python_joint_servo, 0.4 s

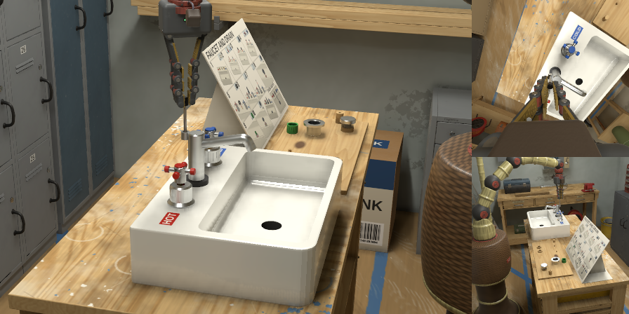R joints -50 31 12 62 0 74 86, 490 554 1155, 1 0 -100, -58 -81 -1, 10. Torso joints 246. Base. Camera -470 1630 1606, 57 -73 -37, -79 -62 2
arm.servo_j([-0.878, 0.549, 0.201, 1.078, -0.002, 1.300, 1.500])
arm.gripper.move(0.010)
torso.move(0.246)
base.move(0.000, 0.000, 0.000)

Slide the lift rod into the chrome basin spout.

arm.servo_j([-0.879, 0.549, 0.212, 1.090, -0.002, 1.278, 1.500])
arm.gripper.move(0.007)
